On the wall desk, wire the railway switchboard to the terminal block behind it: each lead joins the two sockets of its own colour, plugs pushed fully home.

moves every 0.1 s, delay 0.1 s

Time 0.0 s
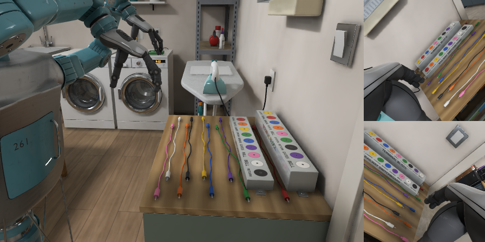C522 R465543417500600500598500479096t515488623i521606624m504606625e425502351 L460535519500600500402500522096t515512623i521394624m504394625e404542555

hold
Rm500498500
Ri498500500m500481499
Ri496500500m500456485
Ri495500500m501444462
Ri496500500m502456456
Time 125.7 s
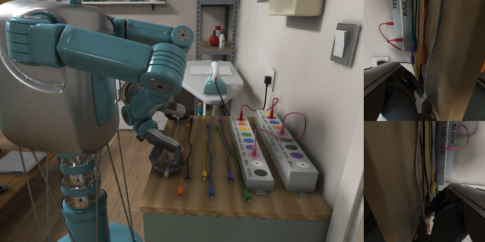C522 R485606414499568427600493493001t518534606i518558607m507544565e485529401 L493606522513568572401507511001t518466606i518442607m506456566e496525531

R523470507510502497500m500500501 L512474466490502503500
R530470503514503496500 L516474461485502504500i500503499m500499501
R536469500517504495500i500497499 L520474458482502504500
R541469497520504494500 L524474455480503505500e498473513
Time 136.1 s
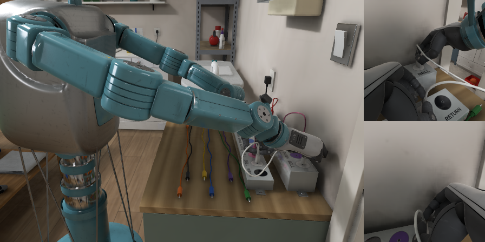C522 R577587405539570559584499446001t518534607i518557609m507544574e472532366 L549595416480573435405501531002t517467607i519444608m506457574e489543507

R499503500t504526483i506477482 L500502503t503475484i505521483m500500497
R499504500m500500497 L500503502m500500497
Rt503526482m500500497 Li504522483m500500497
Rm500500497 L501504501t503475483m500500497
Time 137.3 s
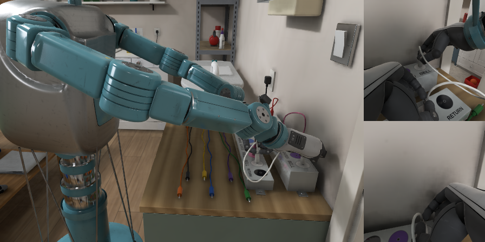C522 R576587405540570560584498446001t519534608i519555608m507544565e472532365 L550595417480573435405502531000t522467609i519446607m506457565e488544508

R499511500 L499510501
R499513500 L498511501
R499514500 L498513501
R498514500 L498514502
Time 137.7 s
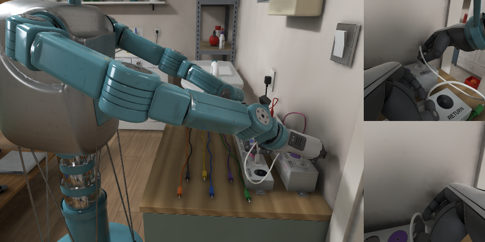C522 R576587405540569560584498446001t521534608i519555606m507545563e472533365 L550595417480573434405502531001t522467608i519446606m506456563e488544507

hold
R498514501
L498513501
hold
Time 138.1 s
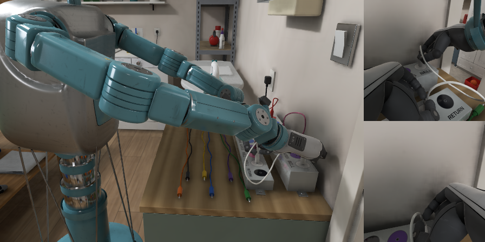C522 R576588405540569560584498446000t521534608i519555606m507545563e472533366 L550595417481573434405503531000t523466608i519446606m506456563e488545507

hold
hold
hold
hold
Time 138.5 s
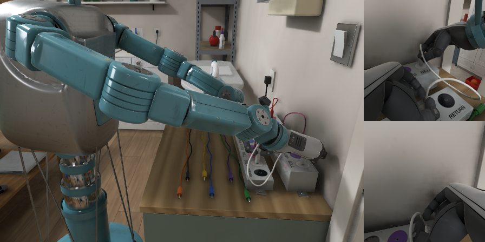C522 R576588405540569560584498446000t521534608i519555606m507545563e472533365 L550597418481573435405503531000t525464607i519445609m506456563e488545507

R497514501i505478486 Lt497475481i506524481
R497515501
hold
R497516501
hold
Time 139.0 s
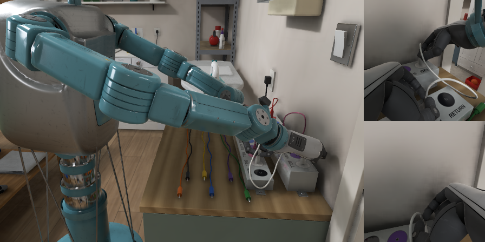C522 R576588405540569560584497446000t522534608i519555606m507545563e472533365 L550597418481573435405503531000t525463607i518445609m506456563e488545507

hold
R498516501
hold
R498516501
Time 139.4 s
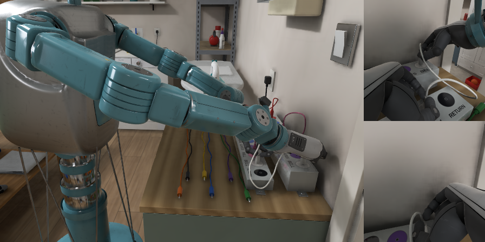C522 R576588405540569560584498446000t522534608i519555606m507545563e472533366 L550597418481573435405503531000t525463607i518445609m506456563e488545507

R499514501
hold
hold
R498511502
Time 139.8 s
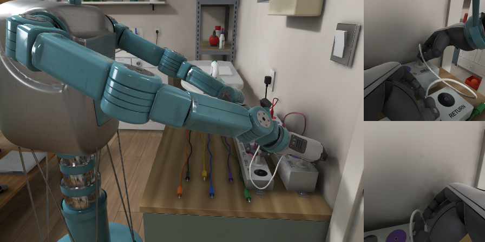C522 R577589405540570559584498446000t523535607i519555607m507545563e472534366 L550597418481573435405503531000t525463607i518445609m506456563e488545507

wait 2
R499506501t500523484i505480486m500500501 L498504501t497477484i505522483
R499503501t498513493i502491494m500499505 L499501500t497488492i502511491m500501504
R499501501t496500498i500504499m499501507 Lt495502498i500496497m500501509
Rt495494501i499509501m499499510 L499500500t495508500i498491499m500500508
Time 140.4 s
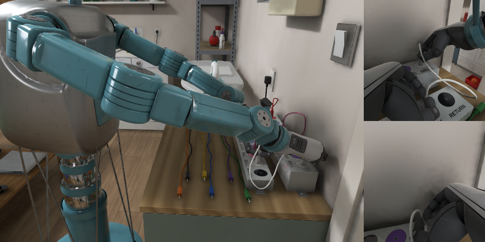C522 R576589405539570559584498446000t523536607i519556607m507544567e472533366 L550597417480573435405502531000t524463606i522445608m506457567e488545507

R500500500t494492499i498510500 L500499502t494509501i495489500m500500506
R500499498t495492500 L501498503t494509502m500500504
R498494496i499503500 L501494504t497503500i499497500
R494489493t500499500 L502489508t499500499i500501500
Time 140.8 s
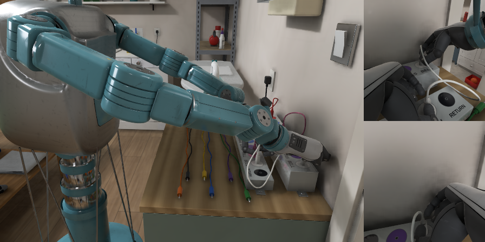C522 R576588404539570559584499446011t517528606i517566607m506543574e472533366 L550596418480573435405501531011t517472607i518434608m506457573e488544508

R489481490t501501500i500499500 L501480515i500501500
R483474487498499501500i500499500 L497471522502500500500e514477538
R472469485491498503500 L490466532509499498500t500499500e515464548
R461469486484496505500 L481466540515498497500e512459550
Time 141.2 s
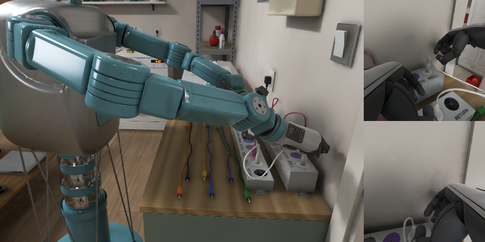C522 R570579399538572557584498446011t517529606i517565607m506543574e468528358 L550586426480575437405501531010t517471606i518435608m506457574e492539518

R450472487479495506500 L472468546520496496500
R442476489475494508500e471468474 L466471551525495495500
R436482491472493509500e474471480 L461476555528495495500
R432487492470492510500e476477484 L457481557530495495500
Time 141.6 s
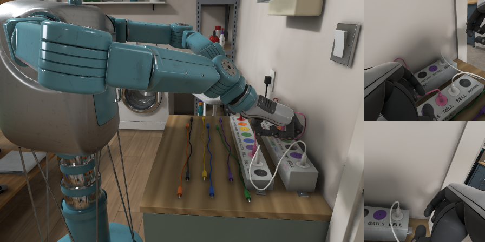C522 R548568393528590533588489454011t517529606i517565608m506543574e457515346 L538574447491592463403500525010t517471606i518435608m506457574e496521539

R430494494468492511500e481483488 L454487557532495494500
R430500495467492511500e489488494 L452493557533495494500
R433508496467492511500e500492502 L453501555533494494500
R437516498468493511500e512496508 L455508552533494494500
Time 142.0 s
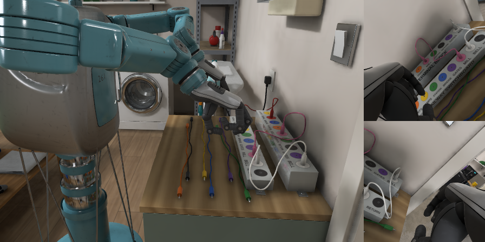C522 R518567390513599491594485471011t517529606i517565608m506543574e448508341 L519569474502600506401501517010t517471606i518435608m506457574e494506547

R445526499470493510500e524503515 L459518545532495495500e505494474
R456533499471494509500 L465527538530495496500e507497460
R469535500474494508500 L474532527526495496500e507504451
R479535501478495507500 L483534518522496496500e506520454
